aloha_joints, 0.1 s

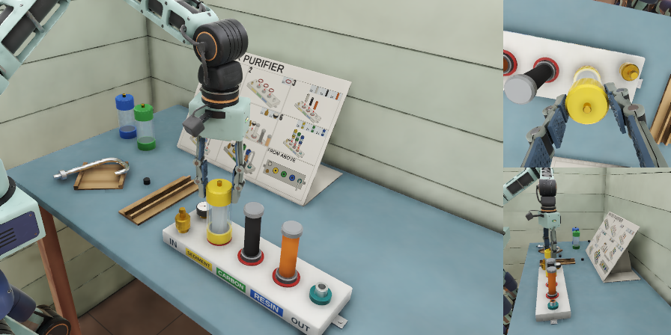R joints -14 53 -83 111 57 73 65, 354 -300 997, 0 0 -100, -43 90 0, 51. Torso joints 378. Base. Camera -163 -768 1471, 68 52 -52, 63 -78 4
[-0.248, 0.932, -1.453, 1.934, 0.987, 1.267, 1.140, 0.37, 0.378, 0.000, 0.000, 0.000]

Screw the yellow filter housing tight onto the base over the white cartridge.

[-0.245, 0.931, -1.452, 1.934, 0.986, 1.266, 1.138, 0.47, 0.378, 0.000, 0.000, 0.000]
